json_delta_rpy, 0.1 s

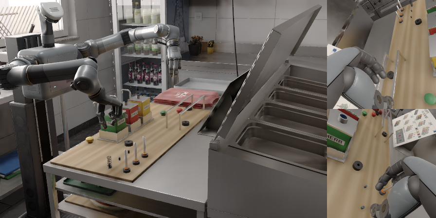R 629 -344 165, 0 -2 -100, 35 93 -2, 15, tips 17 23 123, 25 66 124, 6 44 73, -13 40 65. L 624 254 241, -1 0 -100, -57 82 0, 36, tips 17 -21 124, 26 -73 124, 6 -73 124, -13 -40 67. Base. Camera 1389 -1451 649, -41 86 -31, 90 43 -2

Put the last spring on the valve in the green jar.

{"right": {"position": {"x": 7.7, "y": -16.1, "z": -15.2}, "rotation": {"roll": 0.4, "pitch": 0.1, "yaw": -0.2}, "grip": 0.19}}
